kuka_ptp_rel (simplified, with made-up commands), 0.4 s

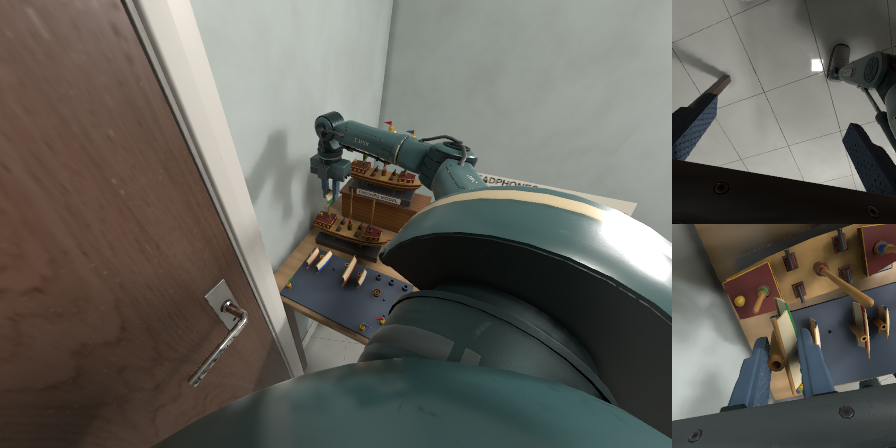R joints 67 66 -62 73 -100 94 -96, 485 -498 223, 0 1 -100, -98 -19 0, 23. L joints 81 132 -135 136 51 -53 15, 76 426 76, -1 1 -100, -1 -100 -1, 110. Torso joints 487. Base. Head -49 41. Camera 84 -64 622, 49 -57 -66, -75 -66 0

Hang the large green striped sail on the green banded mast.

R: PTP_REL {A1 2.82, A2 -3.48, A3 -0.06, A4 -8.26, A5 -1.70, A6 1.13, A7 -10.26}
R: GRIP(18.9)
